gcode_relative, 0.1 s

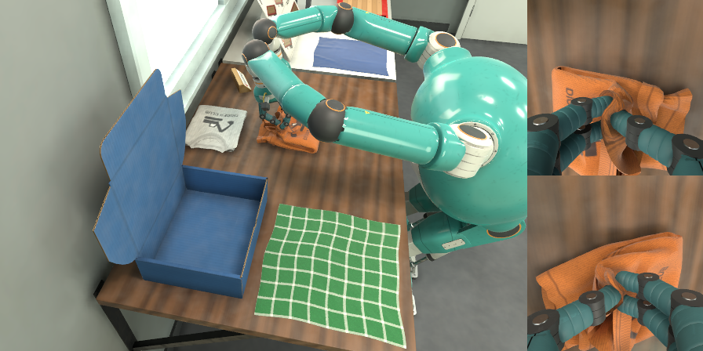R 551 -59 90, -31 3 -95, -95 -2 31, 0, tips 0 -4 141, 12 8 145, -12 8 145. L 551 57 91, -30 -3 -95, 95 -1 -30, 0, tips 0 4 141, 12 -8 145, -12 -9 144. Base. Camera 430 981 825, 12 -68 -72, -98 -19 1

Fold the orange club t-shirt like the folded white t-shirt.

T1 G91 G1 X5.2 Y0.0 Z-3.8
T2 G91 G1 X5.2 Y0.4 Z-3.9 A-0.2 B0.6 C0.0 S0.0
